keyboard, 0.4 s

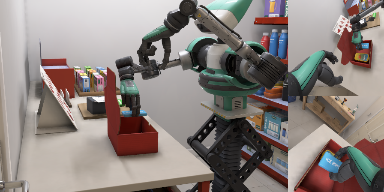R -41 368 1349, 0 100 0, 27 0 -96, 51, tips 15 14 124, 23 80 125, 6 79 125, -10 43 56, -22 42 51. L 37 133 1094, -7 100 4, 86 8 -50, 50, tips 15 -14 124, 24 -79 125, 6 -80 125, -10 -40 66, -22 -39 60. Base. Camera 1379, 0 22 98, 100 -1 0

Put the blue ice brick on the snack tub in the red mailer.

R> a2 f55 s41 x15 thumb -1 1 0 L> x1
